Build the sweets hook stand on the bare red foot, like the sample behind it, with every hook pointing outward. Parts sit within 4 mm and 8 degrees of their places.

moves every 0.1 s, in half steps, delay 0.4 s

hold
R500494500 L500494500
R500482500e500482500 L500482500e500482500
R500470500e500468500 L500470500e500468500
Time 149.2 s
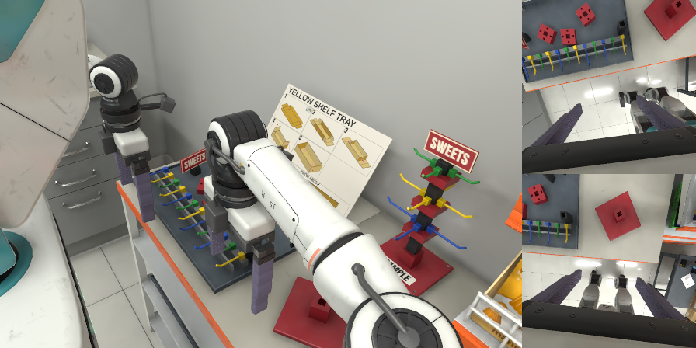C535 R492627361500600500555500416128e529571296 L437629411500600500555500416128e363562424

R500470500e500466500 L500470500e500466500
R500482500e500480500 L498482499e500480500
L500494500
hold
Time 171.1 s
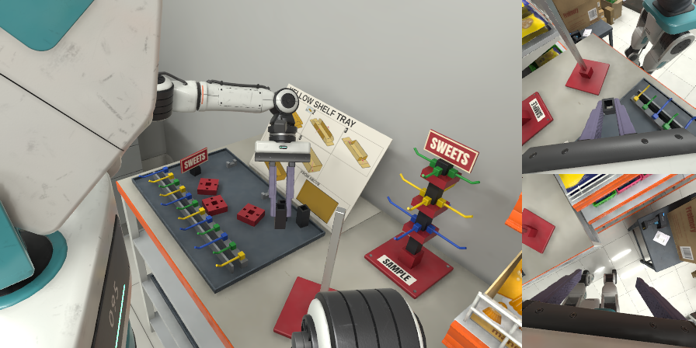C535 R516620288500600500501500400128e520569215 L515649427505583444400500492025e442585444

L535404430497448501500
L538406429497448501500
L541410426498448499500
L544416425498450499500e548464495
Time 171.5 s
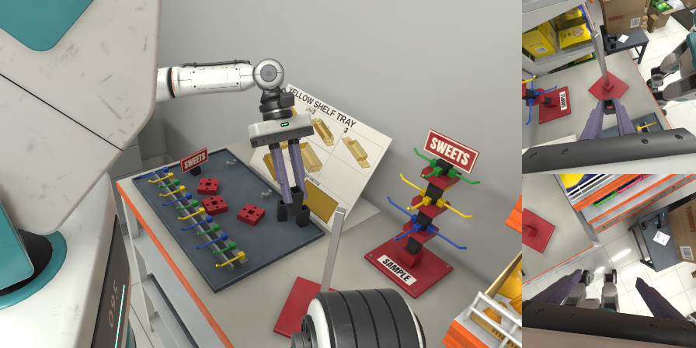C535 R516620288500600500501500400128e520569215 L522626414528582450412501452025e429582445

L543424427497454501500
L536440437497462501500
L528464451498470499500
L517494470498480499500
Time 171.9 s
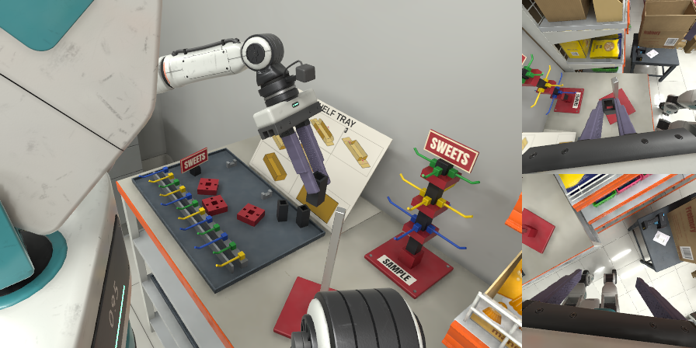C535 R516620288500600500501500400128e520569215 L530606398545582464437501422025e432579445

L508516486
L503518497
L500508500500500500500
L499504502
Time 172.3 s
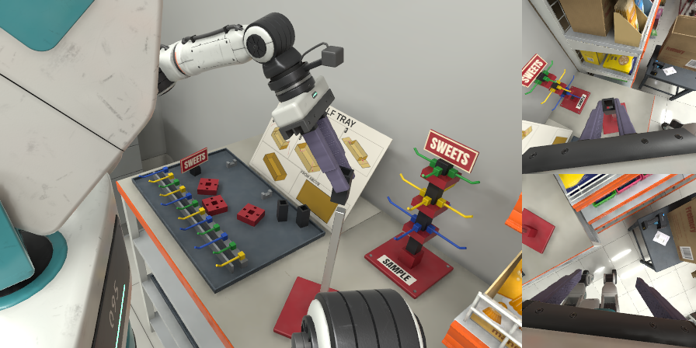C535 R516620288500600500501500400128e520569215 L537595386553582477459500409025e445570442

hold
hold
L500500500
hold
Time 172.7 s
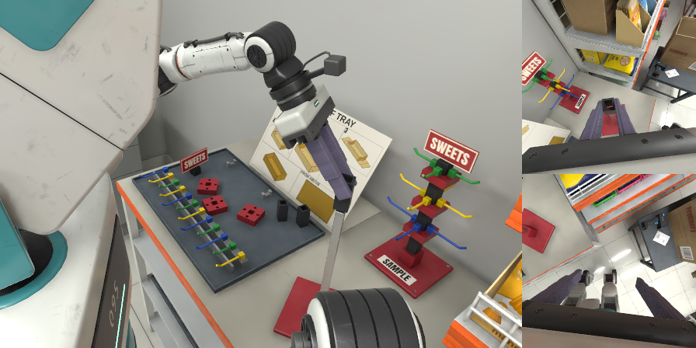C535 R516620288500600500501500400128e520569215 L538598385553582478461500408025e446570442

hold
L500502500
L500506500
L500510500
L500512500
L500512500
L500510500
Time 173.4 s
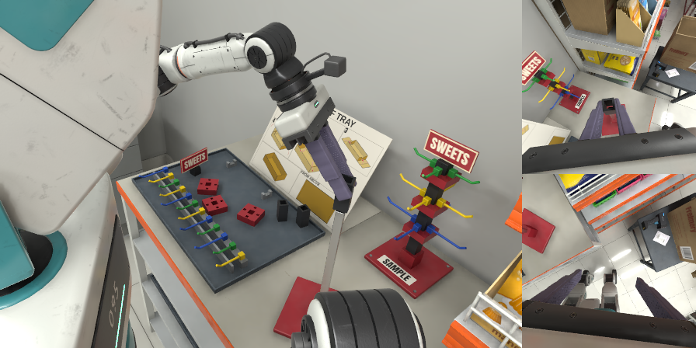C535 R516620288500600500501500400128e520569215 L538598385553582478461500408025e446570442

L500510500499498502500
L500510500
L500506500500500500500
hold
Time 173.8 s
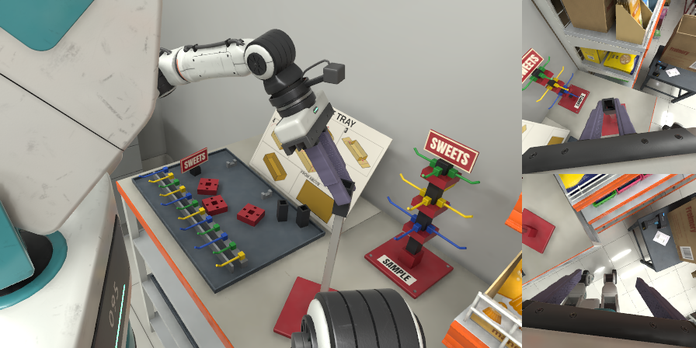C535 R516620288500600500501500400128e520569215 L538601385553582478461500408025e446571442

hold
hold
L500522500
L500548500
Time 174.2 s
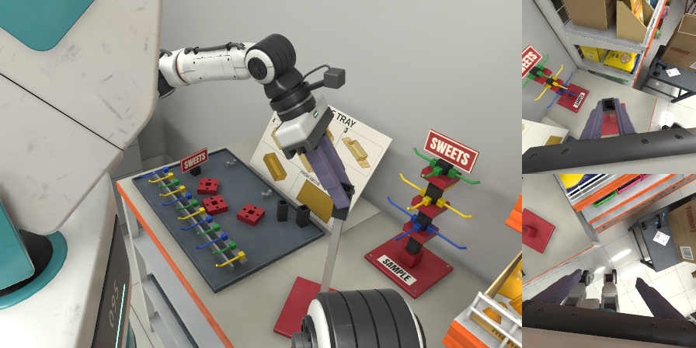C535 R516620288500600500501500400128e520569215 L538602385553582478462500408025e446572442

L500574500
L500592500
L500600500e485522504
L500600500e487520505
L500600500e495522502
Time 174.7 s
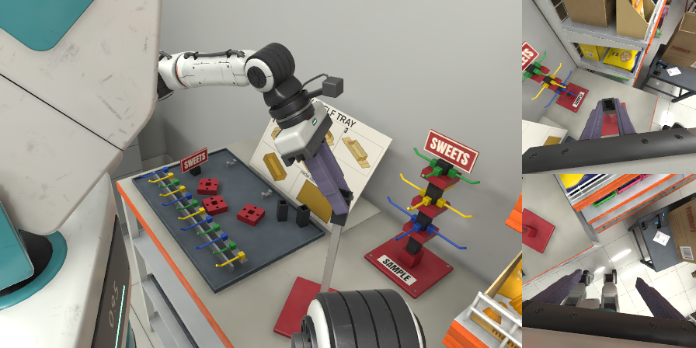C535 R516620288500600500501500400128e520569215 L538607385553582478462500408025e445574443

L500602500
L500602500
L500600500
L499594502
